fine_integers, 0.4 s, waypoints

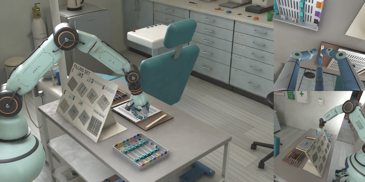R 543 -249 94, 22 -6 -97, 28 96 1, 12, tips 0 -14 146, 12 7 145, -12 7 145. Base. Camera -466 -1467 1015, 56 70 -44, 77 -63 -3
54340,-24946,9439,4202,28878,-382,1230,0,-1410,14562,1202,716,14496,-1235,733,14497,0,0,0

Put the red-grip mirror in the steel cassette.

63118,-13669,11370,8818,26325,671,1610,0,-1590,14632,1362,821,14639,-1364,843,14620,-2,22,1
